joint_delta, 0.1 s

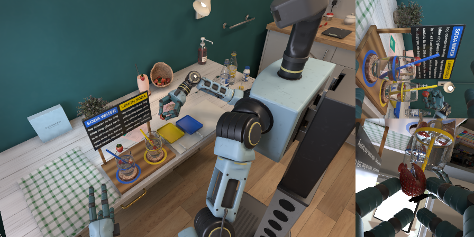R joints 30 -3 -30 87 -114 72 21, 474 151 205, 0 92 -40, -96 -11 -26, 23, tips 18 -21 131, 19 18 131, -19 9 128, -19 -9 128. L joints -21 34 58 69 122 -90 85, 339 568 165, 86 -51 -7, 3 -8 100, 112, tips 19 66 131, 19 -66 131, -19 -66 131, -19 66 131. Torso joints 710. Base. Camera -102 639 823, 54 -54 -65, -73 -68 -4

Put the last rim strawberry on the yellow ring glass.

R466435512485462439619485t500506498i500491497m500500500r500500500 L499500501502500500501500 B500500500
